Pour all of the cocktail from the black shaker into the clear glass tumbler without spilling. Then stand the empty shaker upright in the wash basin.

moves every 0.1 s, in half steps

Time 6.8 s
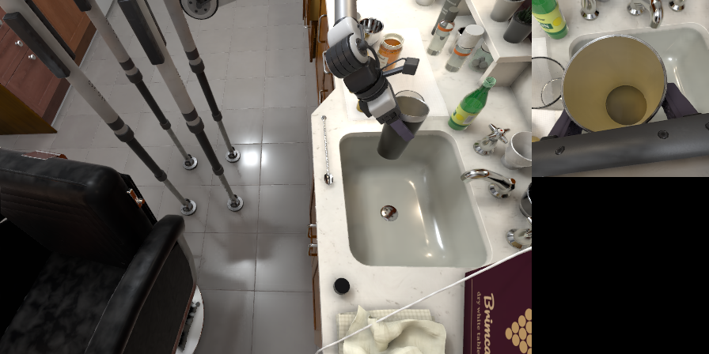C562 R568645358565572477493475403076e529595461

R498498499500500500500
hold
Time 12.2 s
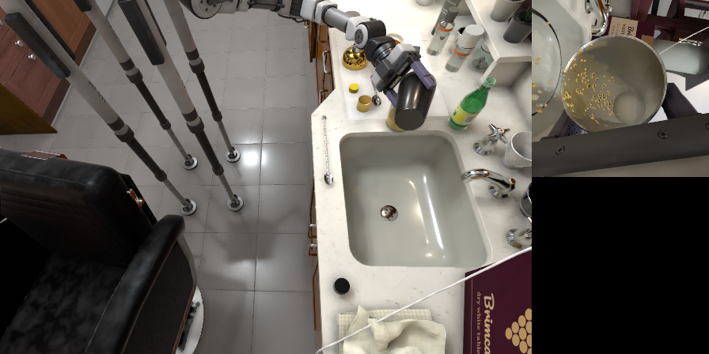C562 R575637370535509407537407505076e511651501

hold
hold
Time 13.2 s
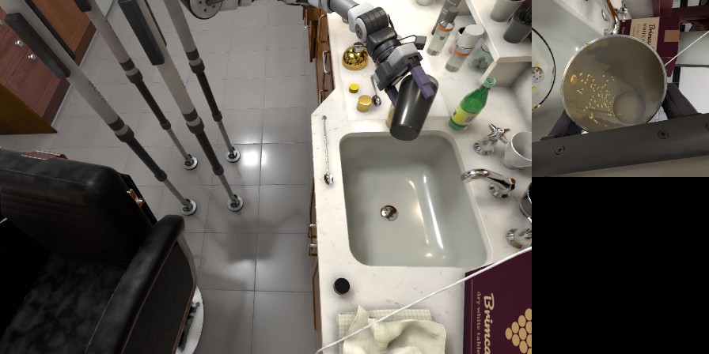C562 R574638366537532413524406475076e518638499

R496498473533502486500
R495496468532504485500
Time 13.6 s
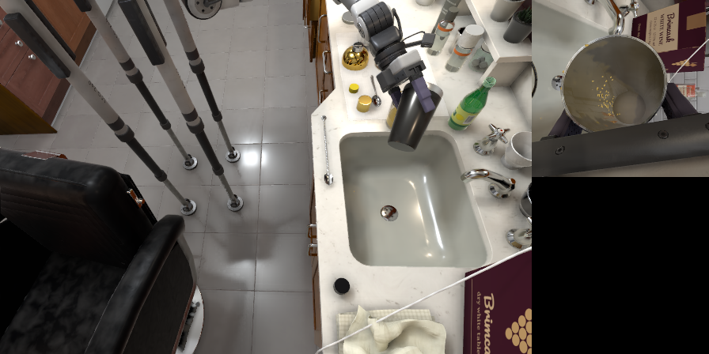C562 R573637359538549422513413452076e524625491

R495496453530512484500
R493496450530514484500
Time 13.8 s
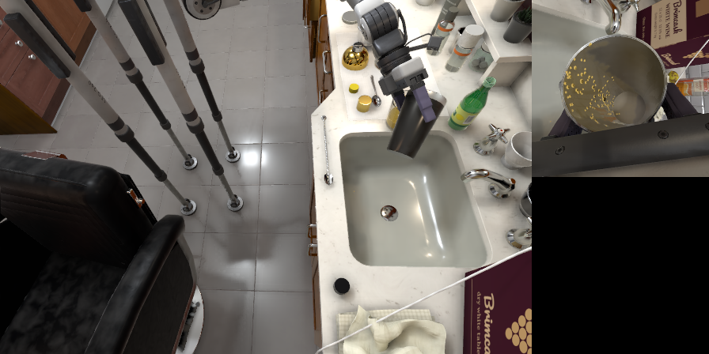C562 R572637355538554425507417444076e527618485

R494496448528514483500
R495498446527516482500e512446431
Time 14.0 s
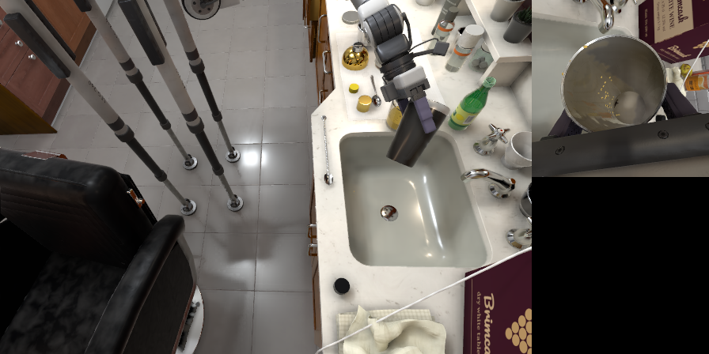C562 R572637349537560429498424435076e529612477

R496500445524518482500
R495502446524520482500
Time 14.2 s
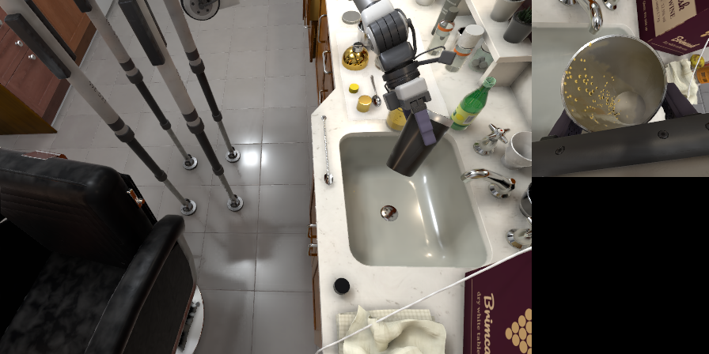C562 R572638342537565433486433427076e530607470

R495506451522522481500
R498508453521522480500
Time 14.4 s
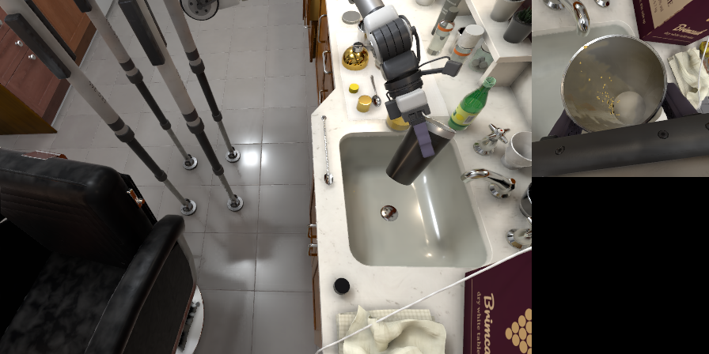C562 R571639336536568436475441423076e530604463

R498512456521522480500
R497516457519524479500
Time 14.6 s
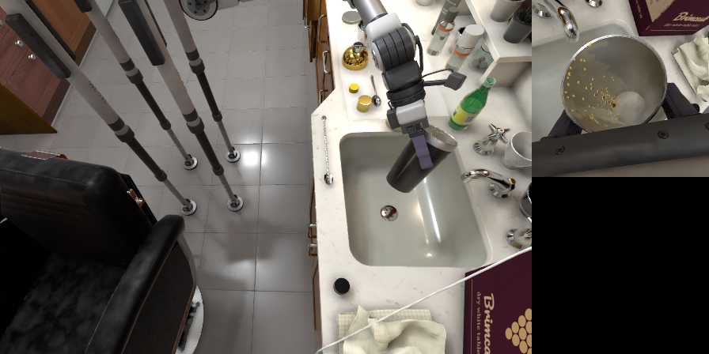C562 R571641331536570439464450421076e530603456

R499516458517524478500
R501520462517524478500
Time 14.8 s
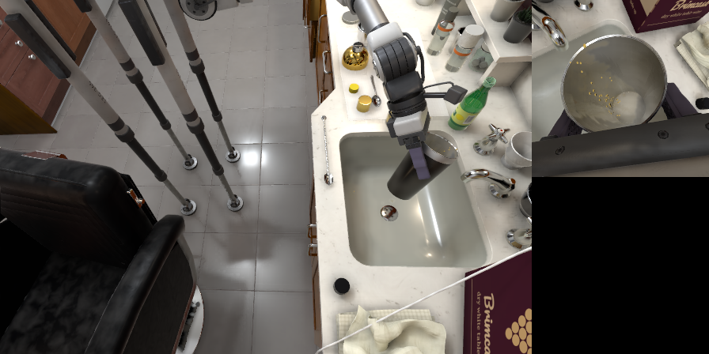C562 R571642328536571440456456422076e530603451

R503524463516524480500
R505530467514524478500
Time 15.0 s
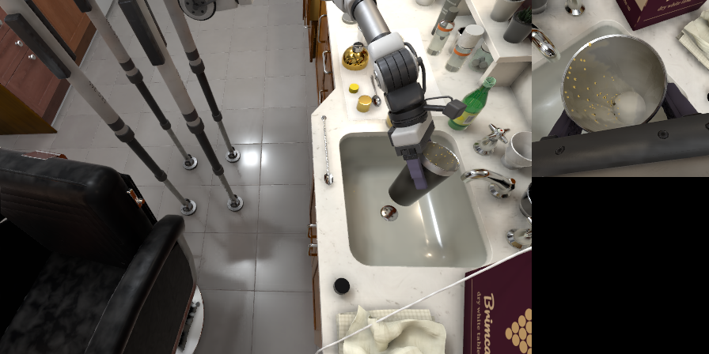C562 R572646323536572441443467425076e529603446

R507534468514524476500
R508540470512524475500
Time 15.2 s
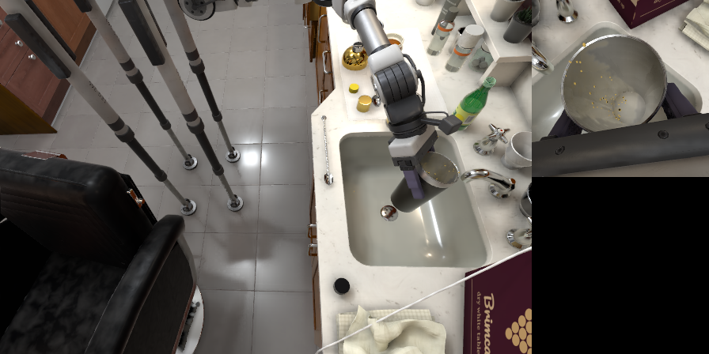C562 R572650320537572441433477429076e528604442

R513550470512524475500
R516570472509522475500
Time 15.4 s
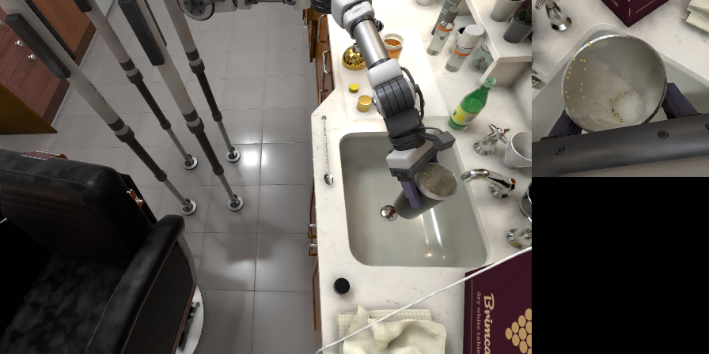C562 R574657316539571441425487435076e528607438

R517586475508518477500
R513598480507514483500
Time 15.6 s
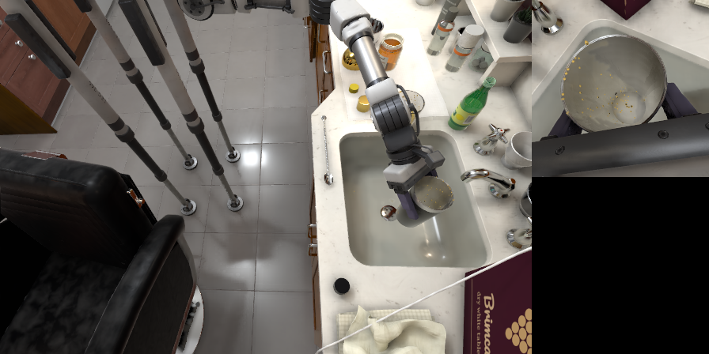C562 R576667314541569441421495440076e527611435

R508600484503508488500
R505600489500504493500
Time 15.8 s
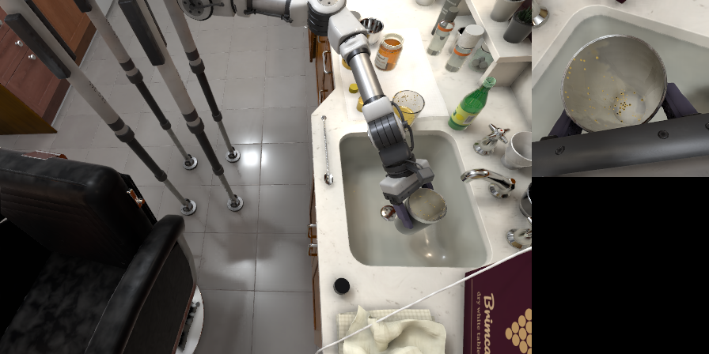C562 R577678312542568440419499442076e526617432

R503592492501502496500
R501576496e490536476
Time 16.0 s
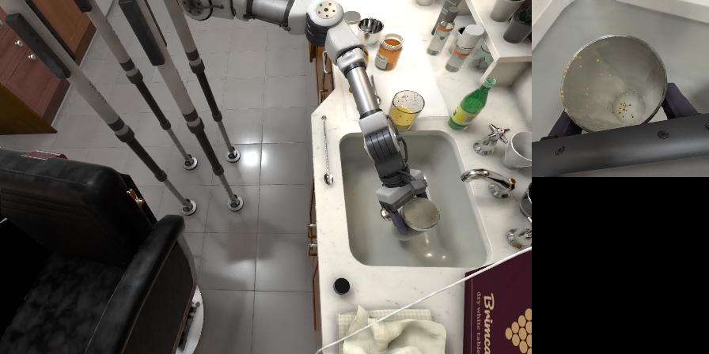C562 R577688311542568440418500442076e525623429

R499556497500500500500
R500540500
